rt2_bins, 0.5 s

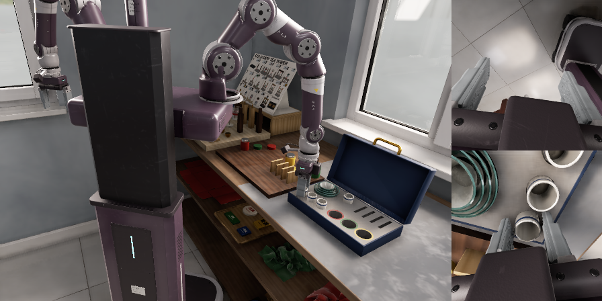R 162 -472 56, 0 0 -100, -96 29 0, 41. L 203 516 258, 0 0 -100, 0 -100 0, 94. Base. Camera -825 -400 645, 89 19 -42, 22 -97 3

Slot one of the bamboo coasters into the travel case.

0 143 134 166 129 128 147 155 128 128 128 128 128 128 0 128 128 128
